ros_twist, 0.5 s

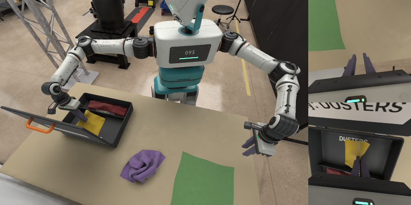R 283 -621 71, 8 18 -98, -36 -91 -20, 3. L 562 232 82, 0 0 -100, -93 37 -1, 28. Base. Camera 746 -230 780, -61 4 -79, 10 99 -2

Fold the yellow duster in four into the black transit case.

right_twist: {linear: {x: -0.022, y: -0.055, z: -0.041}, angular: {x: 0.20, y: -0.08, z: -0.01}}
right_gripper: {position: 0.000}
left_twist: {linear: {x: 0.000, y: 0.000, z: 0.000}, angular: {x: 0.00, y: 0.00, z: 0.00}}
left_gripper: {position: 0.028}
cmd_vel: {linear: {x: 0.000, y: 0.000}, angular: {z: 0.000}}
